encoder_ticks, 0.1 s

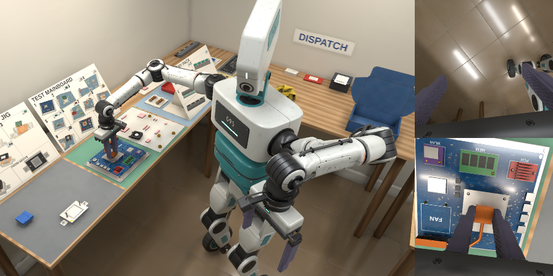R joints 82 67 -97 84 -92 75 79, 471 -450 50, 0 0 -100, 88 48 0, 29. L joints 1 134 7 91 135 -96 6, 362 447 415, 0 0 -100, 0 -100 0, 128. Torso joints 386. Base. Camera 767 748 1146, -44 -63 -64, -84 54 5
2979,2806,941,2999,1007,2900,2946,29,2064,3575,2129,3080,3580,957,2112,128,386,0,0,2048

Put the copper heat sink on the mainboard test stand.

2974,2805,939,2997,1004,2895,2947,0,2064,3575,2129,3081,3580,957,2112,128,386,0,0,2048
